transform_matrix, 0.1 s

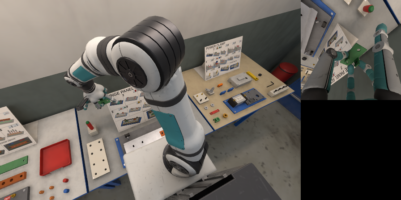R 502 242 299, 15 -13 -98, 95 -24 18, 31, tips 0 -23 146, 95 -31 143, 16 22 146, -12 16 143, -89 -29 145. Base. Head -23 55. Camera 8 160 918, 52 -23 -82, -40 -92 0
matrix: 0.262 0.953 0.155 0.502 0.961 -0.243 -0.130 0.242 -0.087 0.183 -0.979 0.299; gripper: 0.031; thumb: 0.000 -0.023 0.146; index: 0.095 -0.031 0.143; middle: 0.016 0.022 0.146; ring: -0.012 0.016 0.143; little: -0.089 -0.029 0.145
base: 0.000 0.000 0.000
head: -0.409 0.968

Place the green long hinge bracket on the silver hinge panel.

matrix: 0.278 0.949 0.147 0.469 0.957 -0.262 -0.123 0.280 -0.078 0.175 -0.981 0.276; gripper: 0.016; thumb: 0.000 -0.017 0.143; index: 0.099 -0.032 0.139; middle: 0.012 0.013 0.142; ring: -0.011 0.016 0.143; little: -0.089 -0.029 0.146
